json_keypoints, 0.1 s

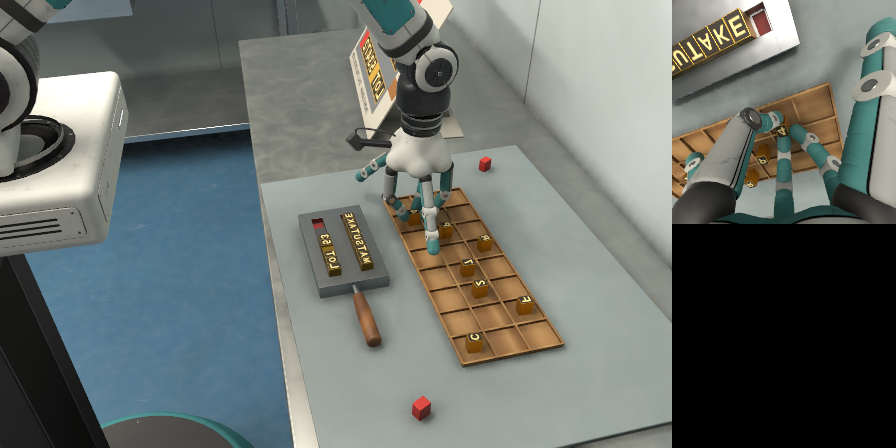R 589 80 36, -4 -1 -100, 96 29 -5, 16, tips 0 -15 147, 111 -36 131, 9 12 146, -10 14 148, -112 -37 130. Base. Camera 345 -717 656, 11 78 -61, 98 -17 -4
{"arm": {"points": [594.5, 81.3, 156.3, 572.2, 74.4, 37.2, 606.3, 84.8, 35.6], "thumb": [0.0, -15.3, 147.5], "index": [110.6, -36.0, 131.1], "middle": [9.0, 11.8, 146.4], "ring": [-9.9, 14.1, 147.5], "little": [-111.5, -36.6, 130.4]}, "base": [0.0, 0.0, 0.000]}

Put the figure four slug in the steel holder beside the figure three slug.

{"arm": {"points": [594.5, 81.4, 170.3, 573.9, 75.1, 51.1, 604.6, 84.4, 49.7], "thumb": [0.0, -13.3, 146.5], "index": [108.8, -35.3, 132.5], "middle": [8.9, 11.7, 146.2], "ring": [-8.8, 11.8, 146.4], "little": [-110.5, -35.6, 130.9]}, "base": [-0.1, 0.1, 0.000]}
